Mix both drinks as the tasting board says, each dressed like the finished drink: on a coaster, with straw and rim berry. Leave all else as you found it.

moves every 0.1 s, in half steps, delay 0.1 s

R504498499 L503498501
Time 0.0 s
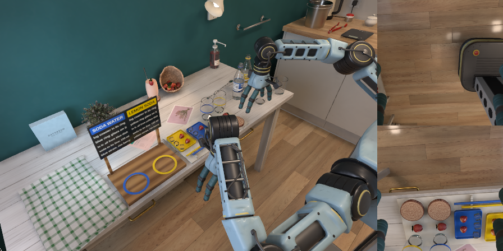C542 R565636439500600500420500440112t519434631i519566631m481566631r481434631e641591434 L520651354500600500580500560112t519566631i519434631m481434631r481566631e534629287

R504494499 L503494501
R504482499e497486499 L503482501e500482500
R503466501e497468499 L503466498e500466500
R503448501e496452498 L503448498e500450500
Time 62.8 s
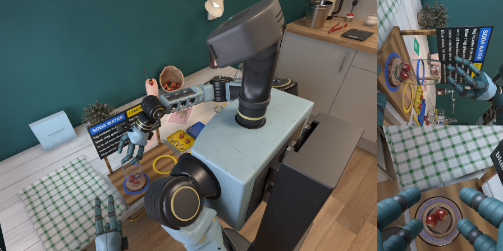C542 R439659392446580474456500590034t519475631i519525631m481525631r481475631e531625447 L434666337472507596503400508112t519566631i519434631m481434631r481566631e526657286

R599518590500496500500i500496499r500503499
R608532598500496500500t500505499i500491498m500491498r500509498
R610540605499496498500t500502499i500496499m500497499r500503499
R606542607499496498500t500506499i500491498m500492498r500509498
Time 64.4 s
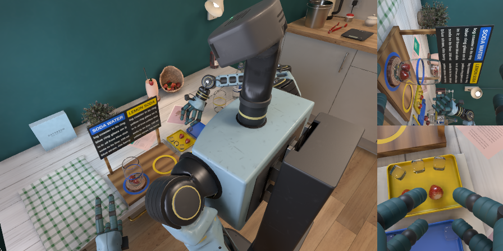C542 R494683469448579468449501586024t519480631i519520631m481520631r481479631e592621459 L434665337472507596503400508112t519566631i519434631m481434631r481566631e526657285

R504520509
hold
hold
hold
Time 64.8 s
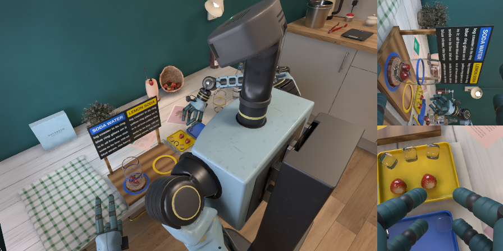C542 R495687471448580469449500586024t519480631i519520631m481520631r481479631e591622459 L434666337472507596503400508112t519566631i519434631m481434631r481566631e526657286

hold
hold
R499498496
hold
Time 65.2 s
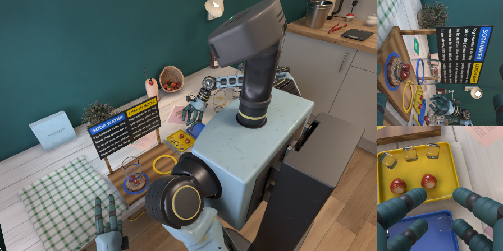C542 R495687471448580469449500586024t519480631i519520631m481520631r481479631e591622459 L434666337472507596503400508112t519566631i519434631m481434631r481566631e526657286

R499498496
hold
hold
R499518498e489504502
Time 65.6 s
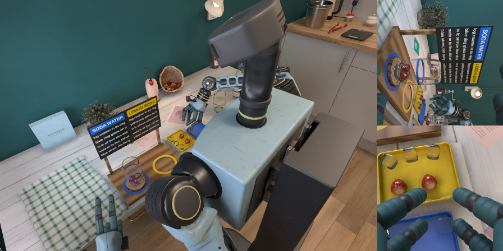C542 R495686471448580469449500586024t519480631i519520631m481520631r481479631e591622459 L434666337472507596503400508112t519566631i519434631m481434631r481566631e526657286

R498538501e487508502
R499544498
R501536497
R504520492
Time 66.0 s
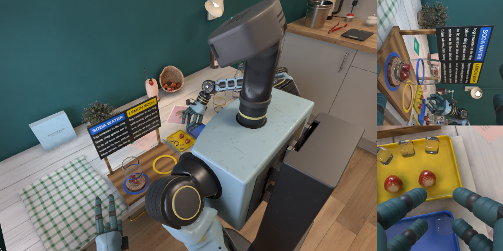C542 R494692471448580469449500586024t519480631i519520631m481520631r481479631e589623459 L434666337472507596503400508112t519566631i519434631m481434631r481566631e526657286

R508510487
R510506483
R509508484
R507512488
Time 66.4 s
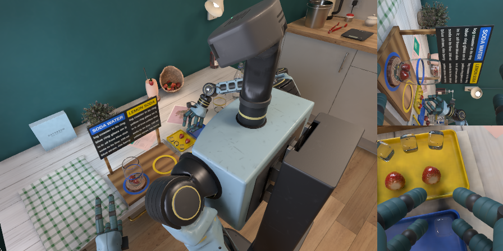C542 R496695469448580469449500586024t519480631i519520631m481520631r481479631e590624458 L434665337472507596503400508112t519566631i519434631m481434631r481566631e526657285

R505514489
R503512493
hold
hold
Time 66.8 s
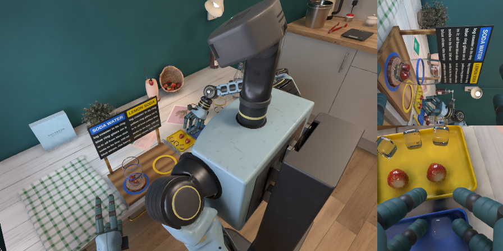C542 R496697468448580469449500586024t519480631i519520631m481520631r481479631e591625458 L434666337472507596503400508112t519566631i519434631m481434631r481566631e526657285

Rt500505500i500495500m500496500r500504500
hold
Rt500505500m500495500r500504500
Rt500503500i500496500m500495500r500504500
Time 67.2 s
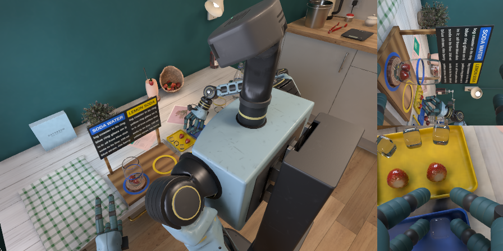C542 R496697468448580469449500586017t519484631i519517631m481518631r481482631e591625458 L434666337472507596503400508112t519566631i519434631m481434631r481566631e526657285

Rt500502499i500496499m500496499r500504499
Rt500505498i500492497m500491497r500509497
Rt500508496i500487494m500485493r500515494
Ri500488494m500485493r500516493
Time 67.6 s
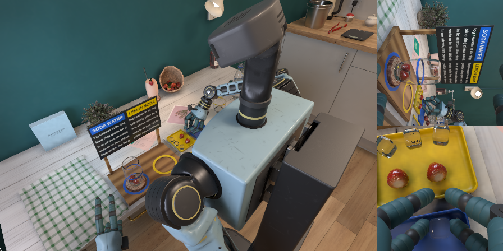C542 R496697468448580469449500586006t519488630i519511629m481516631r481482631e591625458 L434666337472507596503400508112t519566631i519434631m481434631r481566631e526657285

Rr500515494
Rt500500501i500499500m500490496r500511496
Rt500495502i500508503m500497499r500503499
hold
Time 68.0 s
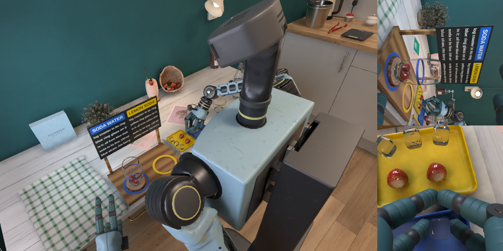C542 R496697468448580469449500586000t519491629i519505627m481516630r481483631e591625458 L434666337472507596503400508112t519566631i519434631m481434631r481566631e526657285

R501494497t500498500i500503501m500494498r500506498
R501478497t500504498i500494497m500487495r500513495
R497456492t500507497i500490496m500485494r500516494
R489434469m500485494
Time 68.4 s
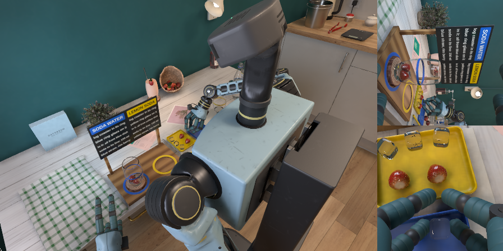C542 R496695468448580469449500586001t519490628i519507627m481516630r481483630e591624458 L434666337472507596503400508112t519566631i519434631m481434631r481566631e526657285

R477422441500502500500t500503499
R462426405t500496502i500505502m500494498r500506498
R451434381500502500500t500495502i500508503m500497499r500503499
R443442367500504500500i500507503
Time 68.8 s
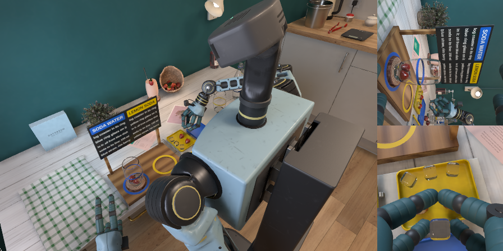C542 R492683457448580470450500586000t519490629i519506627m481516630r481483630e593620459 L434665337472507596503400508112t519566631i519434631m481434631r481566631e526657286

R438444366t500501500i500499500m500491497r500509497
R433446369498504501500t500506497i500491496m500485494r500515494
R426446374498504501500i500490495m500484494
R419446376498504501500t500504498m500485494e396518508
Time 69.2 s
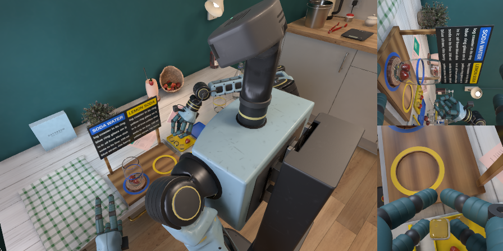C542 R481674434448580471451500587000t519491628i519506627m481516630r481483630e586622460 L434665337472507596503400508112t519566631i519434631m481434631r481566631e526657286

R412446381498504501500t500500501i500499500m500489496r500511496
R405444388498504501500t500495502i500507503m500497499r500503499
R399444394498504501500t500495502
R395446399500504500500t500498501i500504501m500494498r500506498
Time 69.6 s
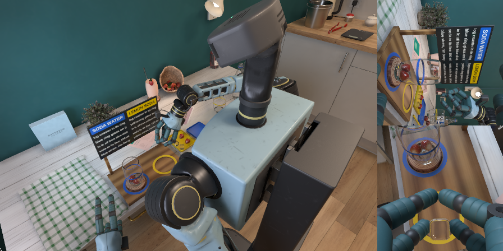C542 R465665414447580472454500589002t519489629i519508628m481517630r481482630e567625461 L434666337472507596503400508112t519566631i519434631m481434631r481566631e526657286

R395448402500504500500t500504499i500495498m500488496r500512496
R401462410501504502500t500507497i500490496m500485494r500516494
R410478421499504503500m500485494
R426504437t500503499i500495498
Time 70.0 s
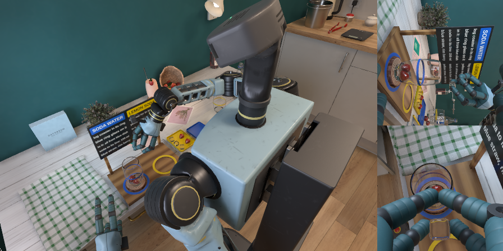C542 R447657398447580473455500589000t519492628i519505627m481516630r481483630e542624454 L434666337472507596503400508112t519566631i519434631m481434631r481566631e526657286

R441520453t500496502i500505502m500494499r500506499
R464534471t500495502i500507502m500497499r500503499
R481538486i500507502
R495528496t500501500i500499500m500491497r500509497
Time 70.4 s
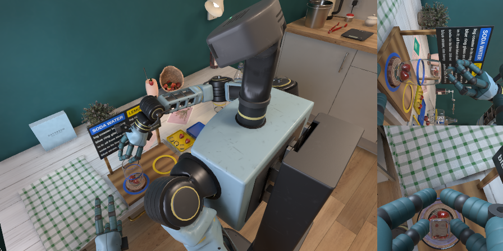C542 R437660390446580474456500590005t519488629i519509628m481517631r481482631e530625446 L434666337472507596503400508112t519566631i519434631m481434631r481566631e526657286

R500514500t500506497i500491496m500485494r500515494
R503504501m500484494r500515494
Rt500504498m500485494
Rt500500501i500500501m500489496r500511496
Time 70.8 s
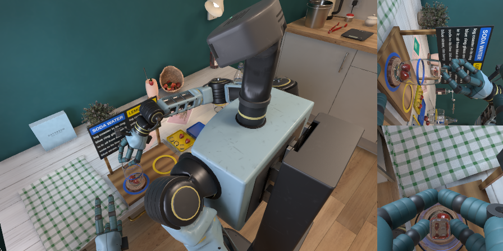C542 R436663390446580474456500590000t519492628i519505627m481516630r481483630e530626445 L434666337472507596503400508112t519566631i519434631m481434631r481566631e526657286

Rt500495502i500507503m500497499r500503499
Rt500495502i500507503
R504500502t500498500i500503501m500494498r500506498
Rt500504499i500495498m500488496r500512496
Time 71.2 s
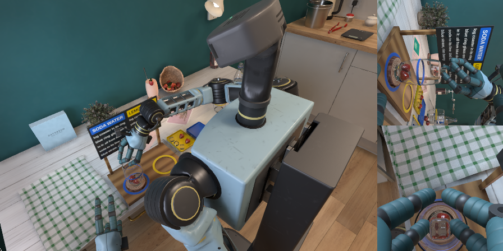C542 R436663390446580474456500590006t519488630i519510629m481517631r481482630e530627445 L434666337472507596503400508112t519566631i519434631m481434631r481566631e526657286

Rt500507498i500490496m500484494r500516495
Rt500505498m500485494r500515494
Ri500495497
Rt500496501i500505501m500494498r500506498
